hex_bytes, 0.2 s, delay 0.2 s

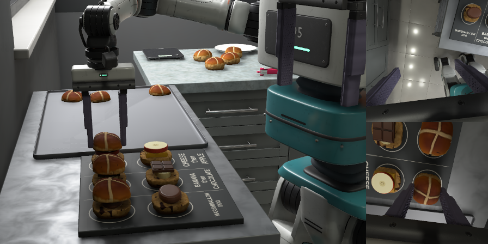R -168 396 1115, 0 100 0, -99 0 -16, 59. L 194 193 779, 0 100 0, -48 0 88, 128. Base. Camera 465, 0 30 95, 100 0 0

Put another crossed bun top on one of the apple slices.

8008008008008008008AA800800800800800800000800800800
